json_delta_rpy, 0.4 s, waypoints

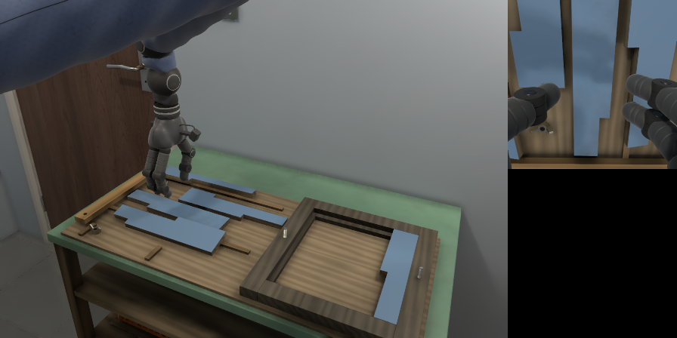R 661 -32 105, 0 0 -100, -96 -28 0, 63, tips 0 -43 176, 15 42 178, -15 42 178. Base. Camera 133 -842 648, 63 62 -47, 71 -70 1

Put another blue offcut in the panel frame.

{"arm": {"position": {"x": -9.7, "y": 31.4, "z": -22.4}, "rotation": {"roll": 0.1, "pitch": 0.3, "yaw": 1.6}, "thumb": {"thumb_x": 0.0, "thumb_y": -0.3, "thumb_z": 0.0}, "index": {"index_x": 0.0, "index_y": 0.8, "index_z": 0.0}, "middle": {"middle_x": 0.0, "middle_y": -0.4, "middle_z": 0.0}}, "base": {"forward": 0.1, "left": -0.1, "turn_left": 0.0}}
